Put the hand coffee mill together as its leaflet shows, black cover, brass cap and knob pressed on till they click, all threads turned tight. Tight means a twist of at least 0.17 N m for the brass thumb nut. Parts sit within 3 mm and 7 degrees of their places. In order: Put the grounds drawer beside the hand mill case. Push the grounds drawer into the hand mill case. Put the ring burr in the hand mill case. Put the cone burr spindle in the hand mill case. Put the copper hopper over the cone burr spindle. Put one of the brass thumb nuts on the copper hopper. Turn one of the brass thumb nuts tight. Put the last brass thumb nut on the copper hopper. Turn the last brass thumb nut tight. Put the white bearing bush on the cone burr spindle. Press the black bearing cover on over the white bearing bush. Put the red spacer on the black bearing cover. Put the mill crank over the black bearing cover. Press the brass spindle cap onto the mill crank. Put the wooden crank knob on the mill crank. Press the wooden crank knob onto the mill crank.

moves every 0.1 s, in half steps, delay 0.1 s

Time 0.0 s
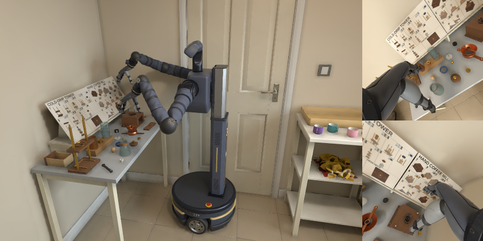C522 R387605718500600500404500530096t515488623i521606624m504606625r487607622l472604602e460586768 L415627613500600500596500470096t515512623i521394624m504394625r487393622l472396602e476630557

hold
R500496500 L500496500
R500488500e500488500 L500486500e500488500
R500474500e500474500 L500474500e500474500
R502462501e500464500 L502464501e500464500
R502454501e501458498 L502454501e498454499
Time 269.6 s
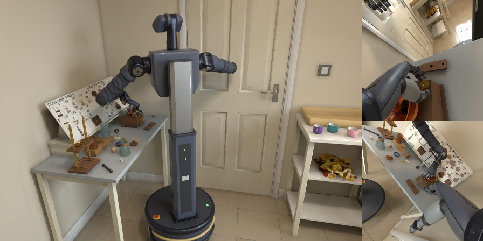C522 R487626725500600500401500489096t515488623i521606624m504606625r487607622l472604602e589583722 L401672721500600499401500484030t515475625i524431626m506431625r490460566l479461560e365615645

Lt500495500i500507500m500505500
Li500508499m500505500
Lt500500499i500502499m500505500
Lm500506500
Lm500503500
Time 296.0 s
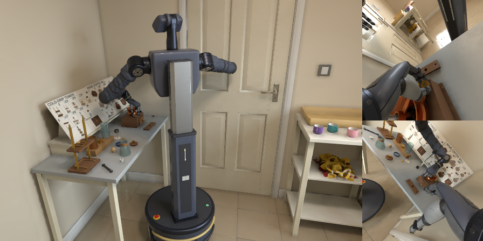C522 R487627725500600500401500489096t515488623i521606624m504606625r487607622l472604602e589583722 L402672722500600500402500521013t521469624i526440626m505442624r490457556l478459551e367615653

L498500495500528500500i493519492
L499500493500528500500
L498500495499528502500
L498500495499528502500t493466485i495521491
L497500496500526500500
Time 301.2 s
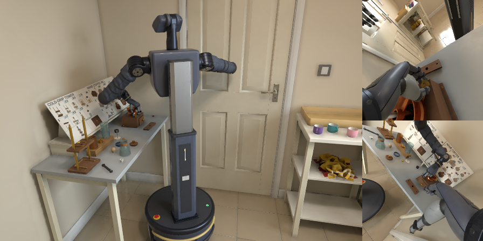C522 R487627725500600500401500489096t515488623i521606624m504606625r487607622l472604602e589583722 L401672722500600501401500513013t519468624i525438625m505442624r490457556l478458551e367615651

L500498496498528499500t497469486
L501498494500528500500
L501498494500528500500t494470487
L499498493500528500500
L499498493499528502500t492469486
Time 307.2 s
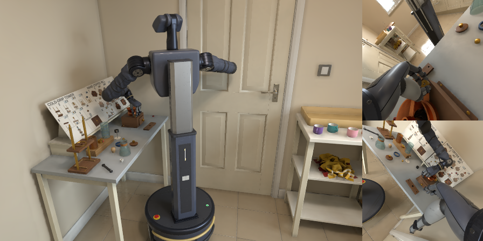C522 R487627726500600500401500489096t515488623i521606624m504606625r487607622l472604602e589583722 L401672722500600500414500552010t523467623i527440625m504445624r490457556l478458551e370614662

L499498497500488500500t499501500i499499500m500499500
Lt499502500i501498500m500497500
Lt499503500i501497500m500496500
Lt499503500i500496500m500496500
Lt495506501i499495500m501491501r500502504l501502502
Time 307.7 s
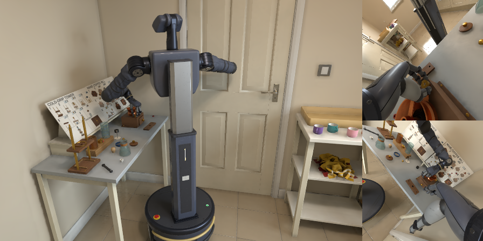C522 R487627725500600500401500489096t515488623i521606624m504606625r487607622l472604602e589583722 L401672722501600500412500547017t523471624i527436626m504441624r490457556l478458551e369614661

L499500497t494504501i498496500m501490501r500501503l500501503
L498500499500498500500t494502501i498498500m502492501r500502507l501502506
L500500500m502498500r500501504
Li499500499l500500503
Lr500500502l500500502
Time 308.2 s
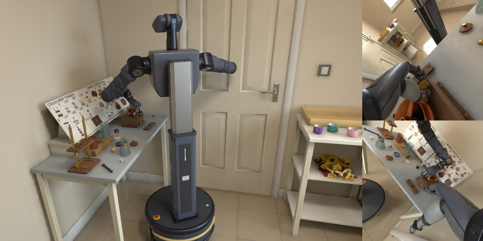C522 R487627725500600500401500489096t515488623i521606624m504606625r487607622l472604602e589583722 L401672721500600500411500546029t516475625i525431626m506430625r490460562l479461557e369614660

Lt499500500i499500500l500500502
Lr500500502
Lr500500502
L502500501499480502500
L502500501499440502500
L500500500500412500500
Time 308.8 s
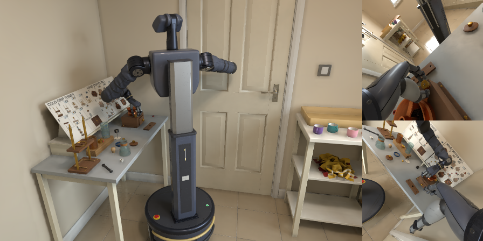C522 R487627725500600500401500489096t515488623i521606624m504606625r487607622l472604602e589583722 L402672722499600500406500535028t515475625i524432626m506431625r490460565l479461559e369614659

L498498499503404499500e474502413
L498498499503424499500
L500498500501462498500
L502500501
hold
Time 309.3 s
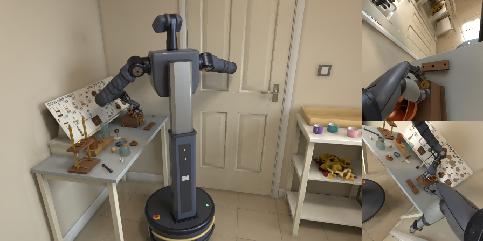C522 R487626725500600500401500489096t515488623i521606624m504606625r487607622l472604602e589583722 L402672721500600500403500475028t515475625i524432626m506431625r490460566l479461559e364615642

Lt500493500i500506500m500504501
hold
L499500497t500498499i500506499m500505500
Lt500500499i500506499m500506499
Li500501500m500506500
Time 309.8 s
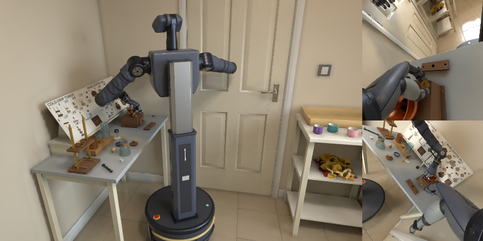C522 R487626725500600500401500489096t515488623i521606624m504606625r487607622l472604602e589583722 L401672721500600500403500476020t514472625i524437625m506436626r490460566l479461559e364615642

Lm500505500
Lt501497500i500501500m500500499
Lt502484496i499507498m500505497r500500499l500500499
Lt503474492i498512496m499510495r500500497l500500497
Lt503474491i498513496m499512495l501500497
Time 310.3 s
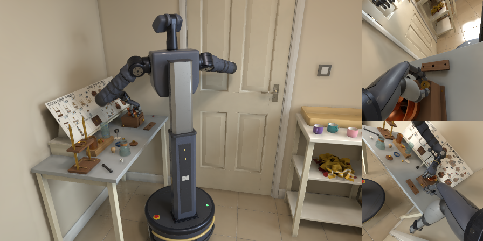C522 R487627725500600500401500489096t515488623i521606624m504606625r487607622l472604602e589583722 L401672721500600500403500476017t514471624i524439625m507439625r490460565l478460559e364615642

Lt504474491i498514495m499513494r500500497
Lr500500497l501499498
Lt505473490i497514495l500500498
Lt505472489r500500497l500500498
Lm500513494l500500498
Lt505470488i497516494m499514494r500499497l500499498
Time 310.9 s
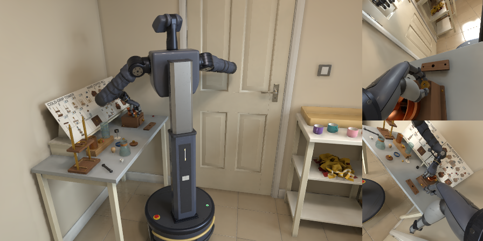C522 R487627725500600500401500489096t515488623i521606624m504606625r487607622l472604602e589583722 L401672721500600500403500476015t514470624i524440625m506440625r490460560l479460554e364615642

L500500500500506500500t506467486i497518493m499516493l500499498
L501500498500516500500t506466485m499516492
L501500498499524502500r499499499l500499499
L501500498499526502500i497518492l500499499
L502500496500528500500
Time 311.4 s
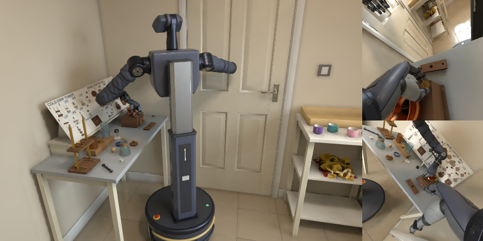C522 R487627725500600500401500489096t515488623i521606624m504606625r487607622l472604602e589583722 L401672722500600500401500489015t516470624i524439626m507441625r490459557l478459552e365615645

L500500496500528500500i497519492r500499499
L500500496500528500500
L499500493500528500500
L499500493497526501500t499466485m498512494r500499500
L498500492497528501500
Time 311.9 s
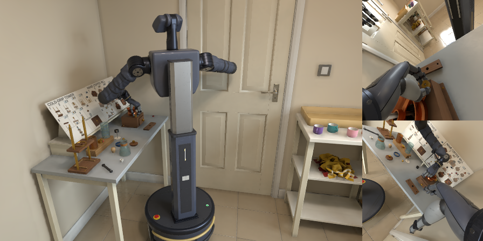C522 R487627725500600500401500489096t515488623i521606624m504606625r487607622l472604602e589583722 L402672722500600501401500513014t520470624i524438626m507443624r490458556l478458551e366615651

L498500492500528500500
L498498495500528500500t497468485
L500498496499528502500
L500500496499528502500
L499498493500528500500t494469486
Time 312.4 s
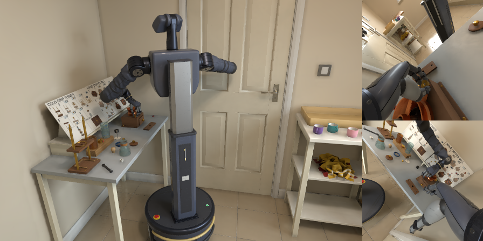C522 R487627725500600500401500489096t515488623i521606624m504606625r487607622l472604602e589583722 L401672722500600500407500538011t521468624i525439625m504444624r490457556l478458551e368614657

L499498493500528500500
L498498492497522501500
L497498494497512501500t491469486i495520491m502510494
L498498495500500500500t495484495i498511497m501505498
L500498496500490500500t499500500i501501500m499500500
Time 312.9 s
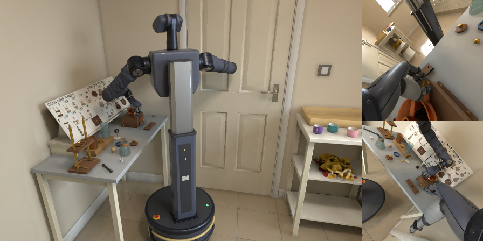C522 R487627725500600500401500489096t515488623i521606624m504606625r487607622l472604602e589583722 L402672722500600500415500552011t523467624i523438626m504445624r490457556l478458551e370613662

L500498496500490500500t499502500i501500500m499498500
Lt499502500i500498500m500497500
L499500497499498502500t499503500i500497500m500496500
Lt497505500i500494499m500491500r500501502l500501501
Lt494505500m501489500r500502504l500500503
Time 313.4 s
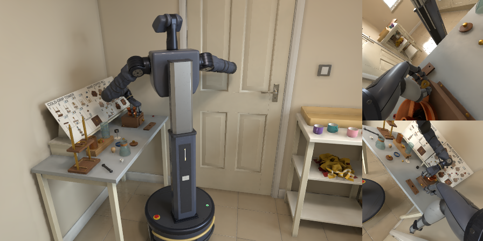C522 R487627725500600500401500489096t515488623i521606624m504606625r487607622l472604602e589583722 L402672721500600500412500547019t523472624i525435626m503441624r490457556l478458551e369614661

Lt494502500i499497500m503490501r500501503l500501504
Lm503496501r500501506l501503504
L500480500500496500500t498499500l501502505
L499446497500490500500t498500501r500501505
L498418495500480500500t499500500m500501500r500500502
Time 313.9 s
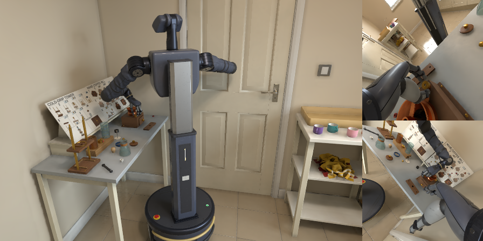C522 R487627725500600500401500489096t515488623i521606624m504606625r487607622l472604602e589583722 L401669721500600500411500545029t516475624i524431626m506431625r490459564l479461557e369613660

L496408491500470500500r500500502l500500501
L497408489501464498500l500500501
L497410489501462498500
L497412489498462499500e468466467
L499414490498462499500
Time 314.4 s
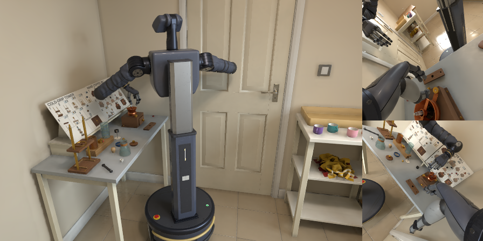C522 R487627725500600500401500489096t515488623i521606624m504606625r487607622l472604602e589583722 L401644719500600500401500516028t515475624i524431626m506432625r490459566l478461559e361607652

L498414492500462500500
L496414491500462500500
L496412491500462500500
L497412489501462498500
L497412489499464497500
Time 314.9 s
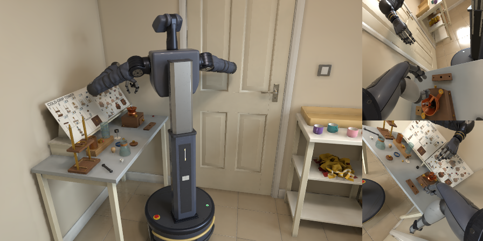C522 R487627725500600500401500489096t515488623i521606624m504606625r487607622l472604602e589583722 L400620716499600500402500480028t515475624i524431626m506432625r490459566l478461559e353597645

L498414492498464499500
L498414492500462500500
L497414489500462500500
L497418489500466500500
L498430492500470500500
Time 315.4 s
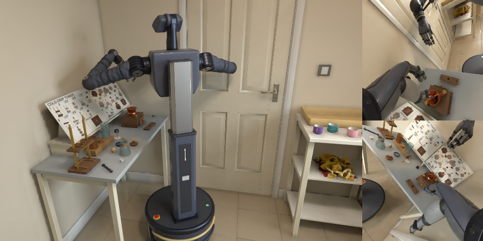C522 R487627725500600500401500489096t515488623i521606624m504606625r487607622l472604602e589583722 L399597713500600500415500447028t515475624i524431626m506432625r490459566l478461559e349587641

L498452495498478499500
L499478497
hold
hold
B499500503
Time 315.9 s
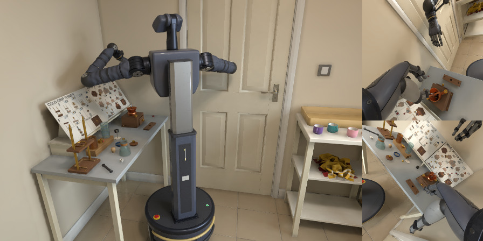C522 R487627725500600500401500489096t515488623i521606624m504606625r487607622l472604602e589583722 L399588712500600500422500437028t515475624i524431626m506432625r490459566l478461559e347583641

B495500510
L500500500 B490500522
B486500534
R498498495 L498498492 B481499545
B476499554
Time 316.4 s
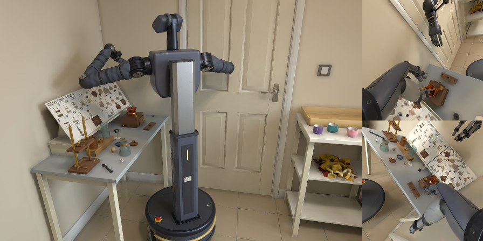C522 R481627721500600500402500482096t515488623i521606624m504606625r487607622l472604602e585583725 L394588702500600500427500432028t515475624i524431626m506432625r490459566l478461559e348583630

B473498562
B470498568
R501498498 B468498573
B467498575
B466497578
